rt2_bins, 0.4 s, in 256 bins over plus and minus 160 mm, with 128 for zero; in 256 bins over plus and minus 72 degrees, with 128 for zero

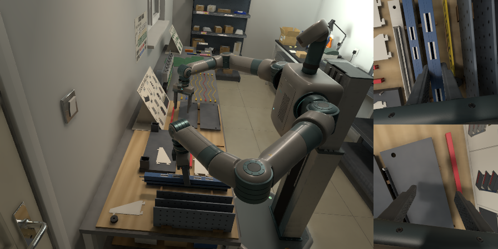R 595 -386 90, 1 0 -100, 91 -41 1, 84. L 547 275 105, -18 0 -98, 1 100 0, 24. Base. Camera 587 1045 861, -2 -85 -53, -100 -2 7

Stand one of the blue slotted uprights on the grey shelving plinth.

0 128 128 128 128 128 128 87 137 123 147 128 117 127 255 128 128 128
